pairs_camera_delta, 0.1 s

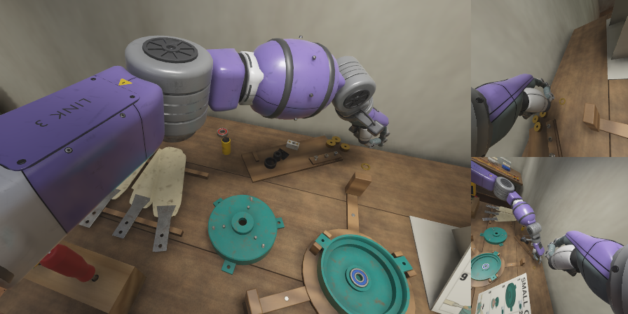R 423 -109 142, 0 65 76, -58 -62 53, 0, tips 33 78 94, 28 106 124, 6 40 64, -10 38 58. L 295 -22 550, 3 65 76, -91 34 -25, 0, tips 33 -78 94, 29 -110 122, 6 -40 64, -10 -38 59. Base. Head 17 49. Camera 488, 0 -66 -75

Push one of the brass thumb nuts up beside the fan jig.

R: position x=+0 y=+0 z=+0 thumb thumb_x=+0 thumb_y=+0 thumb_z=+1 index index_x=+1 index_y=+3 index_z=-3 middle middle_x=+0 middle_y=+0 middle_z=+0 ring ring_x=+0 ring_y=+0 ring_z=+0 | L: position x=-2 y=+0 z=+6 rotation rx=+0.5 ry=-0.6 rz=-1.5 thumb thumb_x=+0 thumb_y=+0 thumb_z=+0 index index_x=+0 index_y=-1 index_z=-1 middle middle_x=+0 middle_y=+0 middle_z=+0 ring ring_x=+0 ring_y=+0 ring_z=+0 | base forward=+0 left=+0 turn_left=+0.0
